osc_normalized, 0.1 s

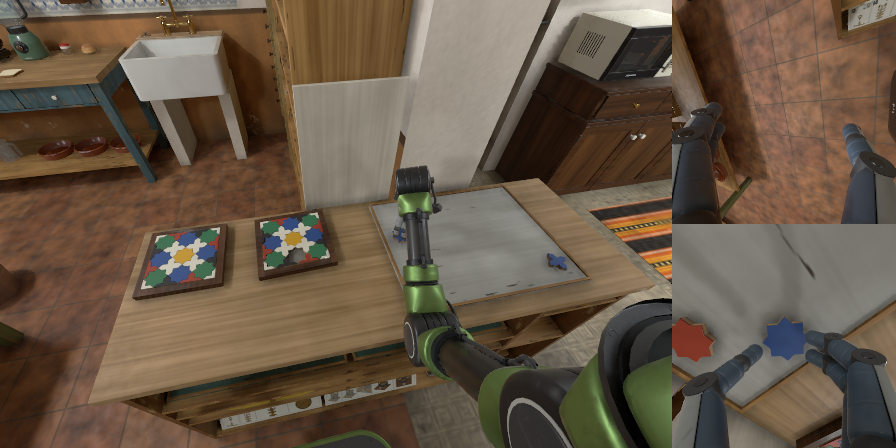R 641 -344 852, -1 1 -100, -80 60 2, 46, tips 0 -32 146, 12 31 146, -12 31 146. L 166 491 650, 13 42 -90, -27 -85 -44, 126, tips 0 75 145, 12 -74 147, -12 -74 146. Base. Head -12 47. Camera 111 -17 1499, 66 -14 -73, -21 -98 0

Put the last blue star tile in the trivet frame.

[-0.003, -0.001, -0.019, 0.000, 0.000, 0.000, 0.26, 0.000, 0.000, 0.000, 0.000, 0.000, 0.000, 0.000, 0.000, 0.000, 0.000, 0.000, 0.000, 0.000, 0.000, 0.000, -1.00, 0.000, 0.000, 0.000, 0.000, 0.000, 0.000, 0.000, 0.000, 0.000, 0.000, 0.000, 0.000, 0.000, 0.000]
